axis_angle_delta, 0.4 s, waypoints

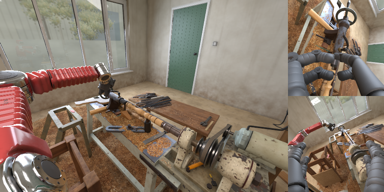R 518 -108 465, 2 99 -12, 92 -6 -40, 126, tips 18 -74 147, 18 74 147, -18 74 147, -18 -74 147. L 480 797 312, 40 63 -67, 73 23 65, 0, tips 0 0 147, 18 -11 108, -18 -11 108, -18 11 108. Camera 132 67 606, 63 66 -41, 73 -69 0

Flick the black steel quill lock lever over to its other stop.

done
